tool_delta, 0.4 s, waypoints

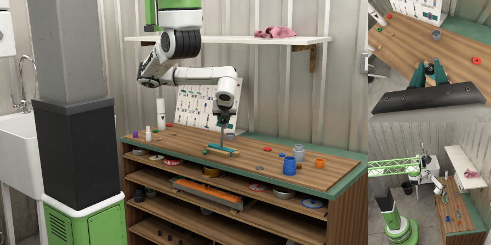R 156 437 1663, 1 71 71, 100 1 -3, 25. Base. Camera 607, -1 26 97, 100 3 0

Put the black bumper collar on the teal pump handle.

R503495502499496500475 B500500500
